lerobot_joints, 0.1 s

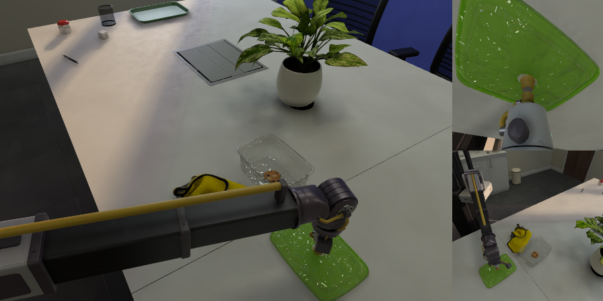R joints 60 86 201 185 0 -86 -60, 480 -749 18, 0 0 -100, 0 -100 0, 0. Torso joints 520. Camera 3 -640 726, 73 18 -66, 24 -97 0
{"j1.pos": 60.1, "j2.pos": 86.1, "j3.pos": 201.0, "j4.pos": 185.0, "j5.pos": -0.1, "j6.pos": -86.2, "j7.pos": -60.2, "grip.pos": 0, "t1.pos": 520.0}

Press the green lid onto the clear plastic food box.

{"j1.pos": 60.1, "j2.pos": 88.2, "j3.pos": 200.2, "j4.pos": 184.3, "j5.pos": -0.1, "j6.pos": -88.3, "j7.pos": -60.2, "grip.pos": 0, "t1.pos": 520.1}
